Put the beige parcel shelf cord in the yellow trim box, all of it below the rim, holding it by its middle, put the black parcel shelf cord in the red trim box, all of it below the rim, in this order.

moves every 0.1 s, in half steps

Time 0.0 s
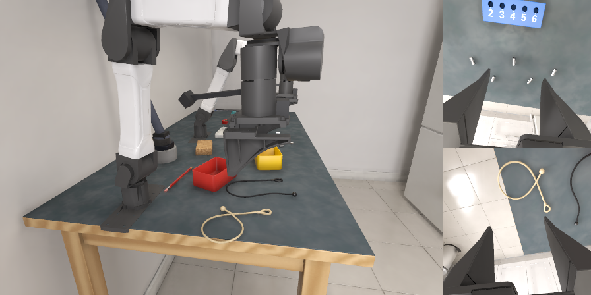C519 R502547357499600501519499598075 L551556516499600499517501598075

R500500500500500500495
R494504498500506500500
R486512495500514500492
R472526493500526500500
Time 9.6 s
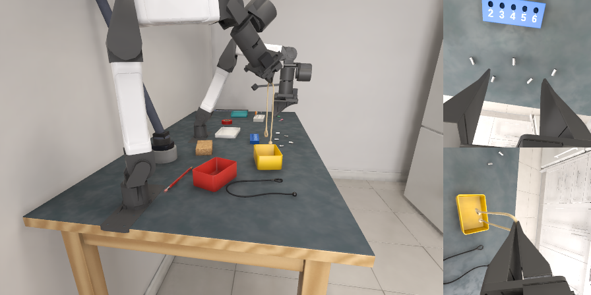C519 R535517445555576535577438513002 L551556515499600499517501598075

R510522506498500506500
R522550505493500514500
R534580501487502519500
R544600502483502523500
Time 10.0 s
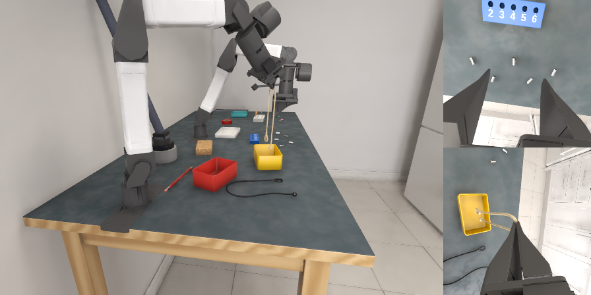C519 R537523445551580532580442514002 L551556515499600499517501598075

R540606500483502523500
R506596494481500527500
R468584489479500531500
R432576487476498537500
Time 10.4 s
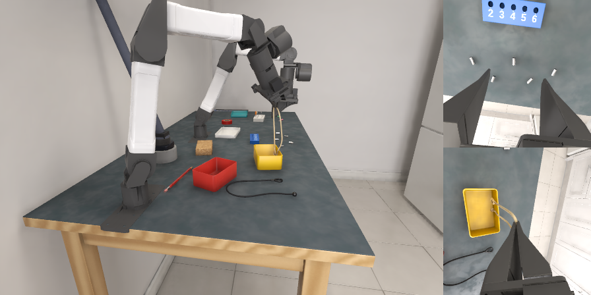C519 R539537446541588526587454518002 L551556515499600499517501598075

R412580490476498543500
R424600495474498545500
R448622496476500543500
R480640493476502537500
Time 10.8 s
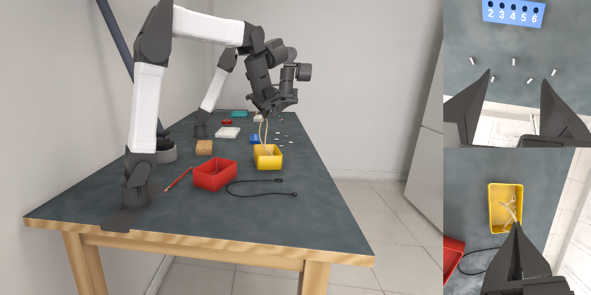C519 R531545446528594520592468523002 L551556515499600499517501598075

R506644492477504531500
R516636493479504527500
R522622497483502521500
R524608499485502515500
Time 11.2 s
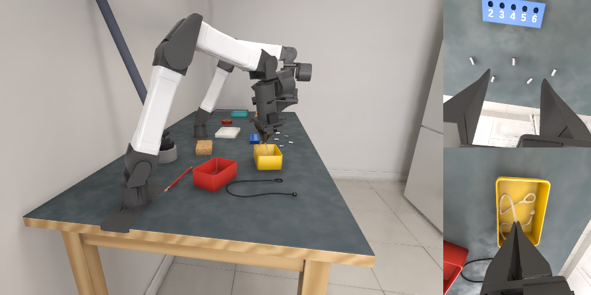C519 R531567445510599508596489525002 L551556515499600499517501598075

R526594501490502512500
R528574503492502508500
R528558505494502504500
R524538505496502502500
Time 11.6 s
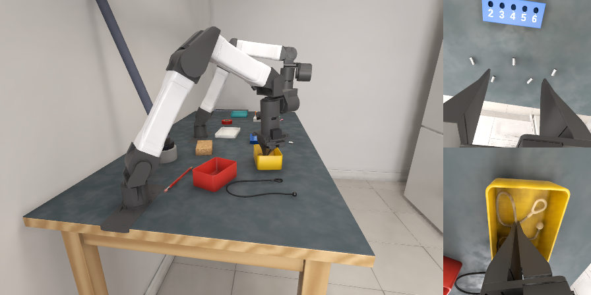C519 R532579445503600503597496525002 L551556515499600499517501598075

hold
hold
R516506501
hold
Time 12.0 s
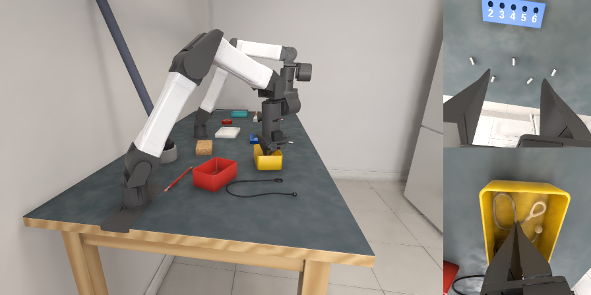C519 R533580445503600503597497525002 L551556515499600499517501598075

hold
hold
hold
hold
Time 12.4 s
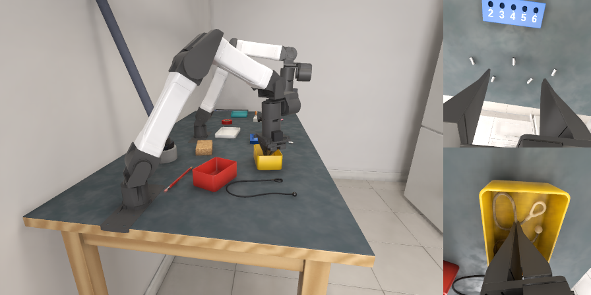C519 R533580445503600503597497525002 L551556515499600499517501598075

R514506501500502498512
hold
hold
hold
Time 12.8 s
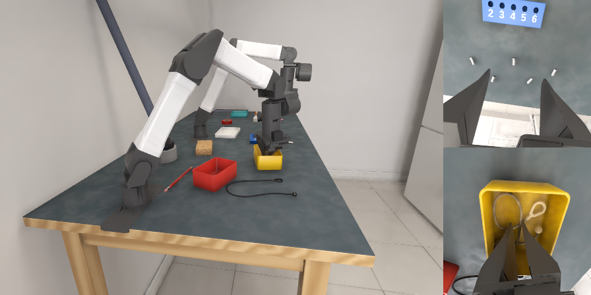C519 R533580445502600503597497525014 L551556515499600499517501598075

R514504501
R514494501500502494500
R512478501502502492500
R514444501509502484500
R512406497513500477500
R503370484517500471500
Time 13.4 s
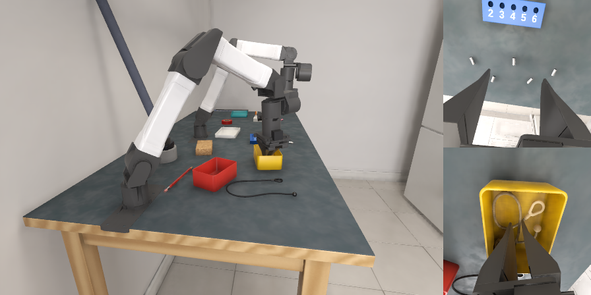C519 R533578445505600504597495525014 L551556515499600499517501598075

R485354465517498469504
R463384432513492479500
R438432403502488494507
R419480382496484508500
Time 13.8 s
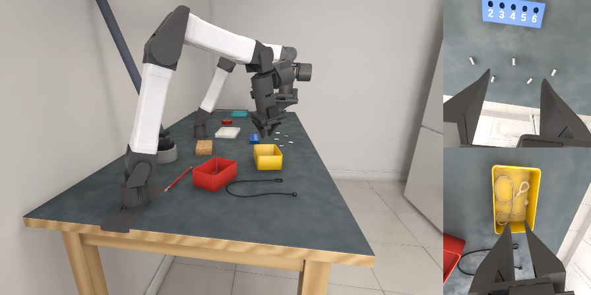C519 R530558438519597511594478525021 L551556516499600499517501598075

R405506372489480516503
R395512369487476519500
R393504371489474518500
R393498373491474514500
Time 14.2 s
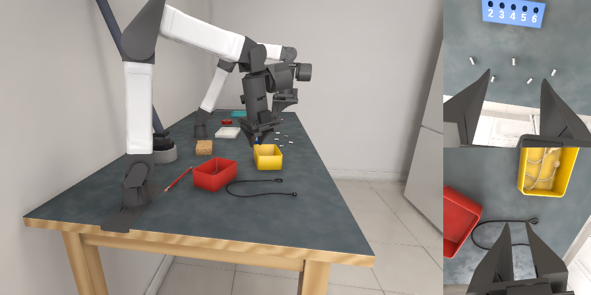C519 R519560419511599506594487530024 L551556515499600499517501598075

R391504373491474514505
R395520381491472516500
R406536396491472516500
R427544423491474516500
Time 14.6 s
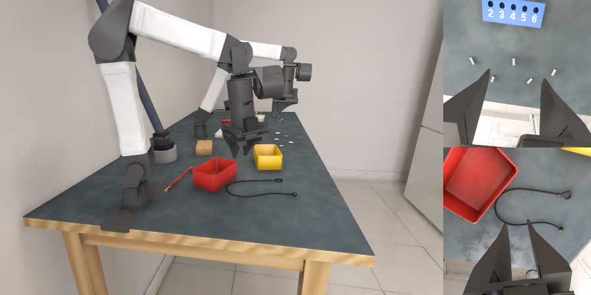C519 R505562401505600503593494537029 L551556516499600499517501598075

R450544450492476512500
R473528473
R491516486
hold
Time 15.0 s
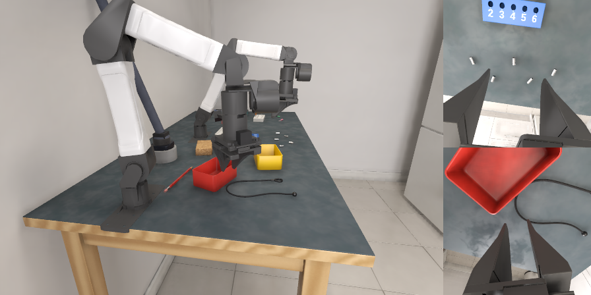C519 R499567396498600501589501545029 L551556515499600499517501598075

hold
R498514492
R494528490
R492554492
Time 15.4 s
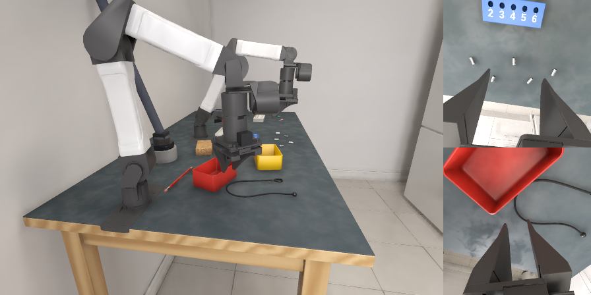C519 R499568396499600501589501546029 L551556515499600499517501598075

R496578492
R502590492
R508594492
R514584491
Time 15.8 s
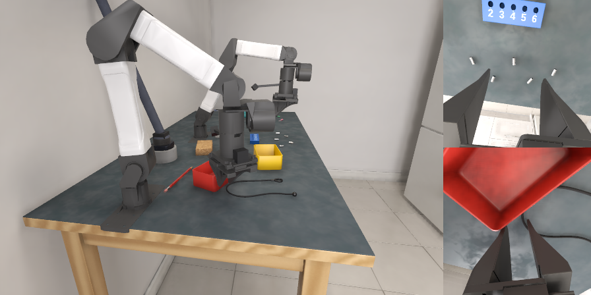C519 R496579395497600501589503546029 L551556515499600499517501598075

R516568493
R518544493
R516536493498498492471
R516536493
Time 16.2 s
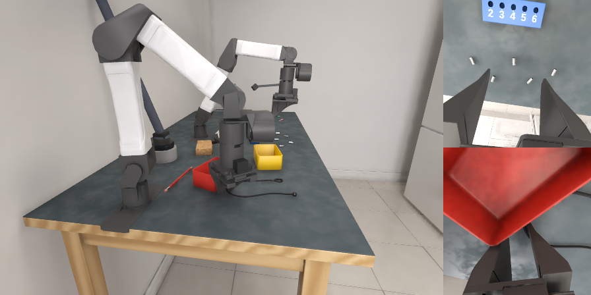C519 R496583395496600501588503547028 L551556515499600499517501598075

hold
R522536497498500490500
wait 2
R522534497
R522524497
R520508499
R520476499
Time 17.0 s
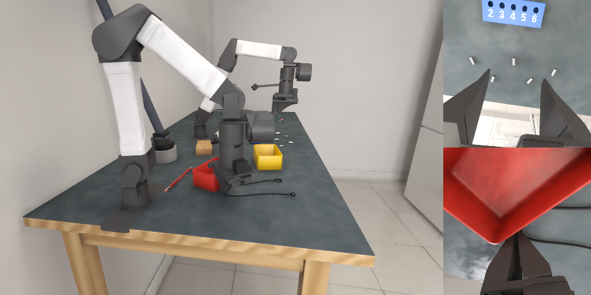C519 R495583395496600501588503547002 L551556515499600499517501598075

R520444501
R522416499
R520398499496498490500
R508402500494486490500
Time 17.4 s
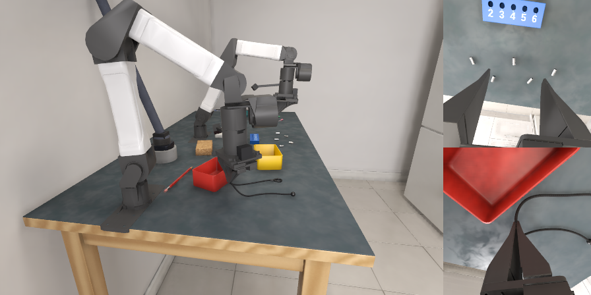C519 R499575395501600501588499547002 L551556515499600499517501598075

R492416500490470492500
R482426501488456492500
R484428499487448487500
R490426496485444483500
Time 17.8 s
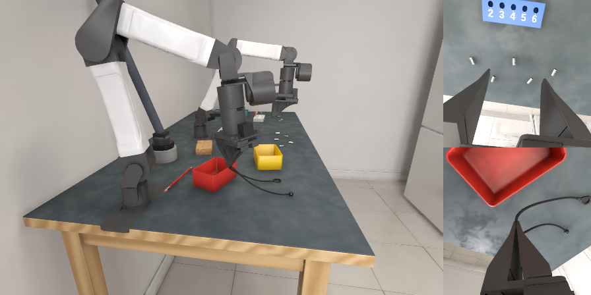C519 R499563396508600498579495561002 L551556515499600499517501598075

R494426494485442481500
R494426494483440481500
R494428496483440481500
R494428496483440481500
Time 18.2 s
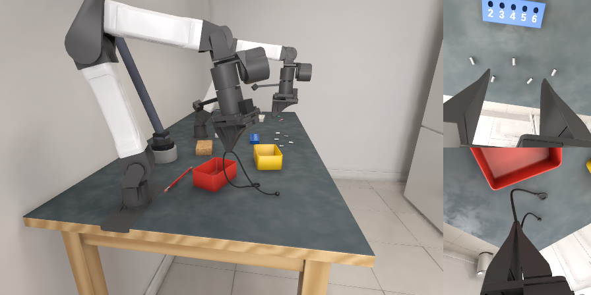C519 R500554396519598495560492580002 L551556515499600499517501598075

R494428496483440481500
R494428496483440481500
R494428496483440481500
R496428498483440479500
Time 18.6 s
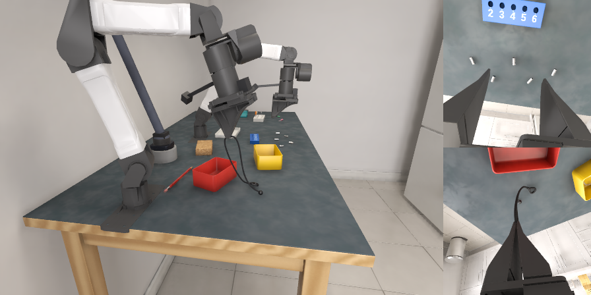C519 R500544396530595496537493593002 L551556515499600499517501598075

R496426498483440479500
R496426500483440479500
R494426500481440479500
R490428502481440479500
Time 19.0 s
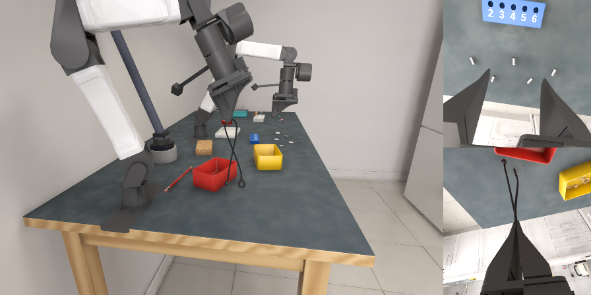C519 R500535397541591499511496599002 L551556515499600499517501598075

R488432503481440479500
R486438505481440481500
R486442507481440481500
R484448511483440479500
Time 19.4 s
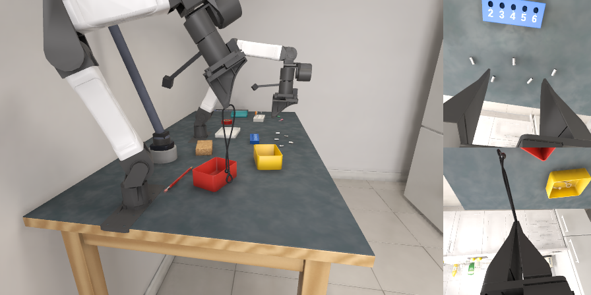C519 R499527399549587505485503599002 L551556515499600499517501598075

R481450515483440479500
R477452521483440481500
R475454527485438483500
R473458531485438487500
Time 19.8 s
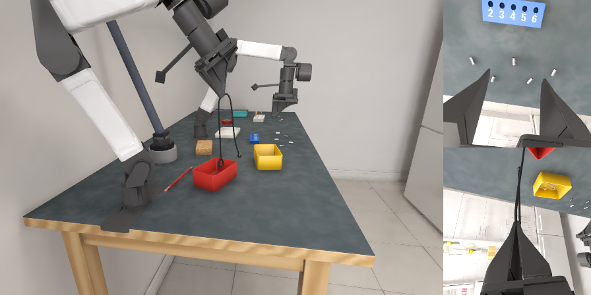C519 R497521403554583513459512591002 L551556515499600499517501598075

R471464531484438489500
R467470535484438493500
R464474537484438493500
R460480538484440493500
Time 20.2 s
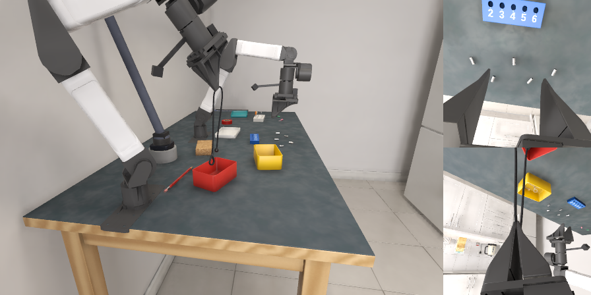C519 R493517408552582522437520575002 L551556515499600499517501598075

R458486538484442495500
R463490532486450495500
R469490525490460496500
R479490513
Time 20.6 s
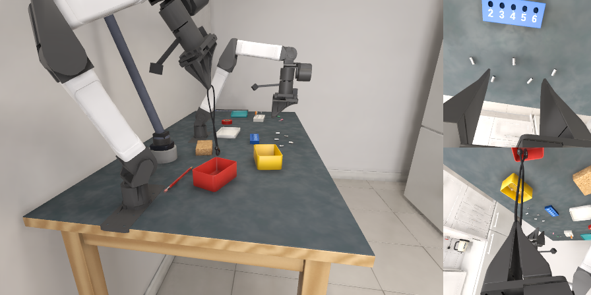C519 R489517414547583529421524557002 L551556515499600499517501598075

R486490503496484496500
hold
hold
hold
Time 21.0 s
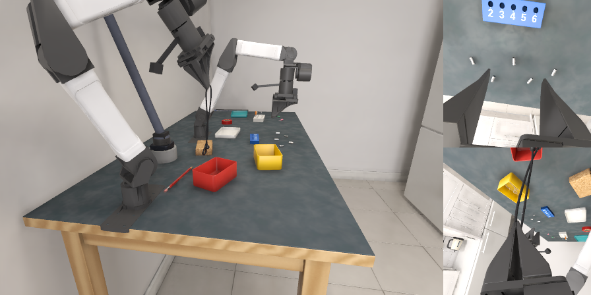C519 R488517415546583530420525554002 L551556515499600499517501598075

R494492498
hold
hold
hold
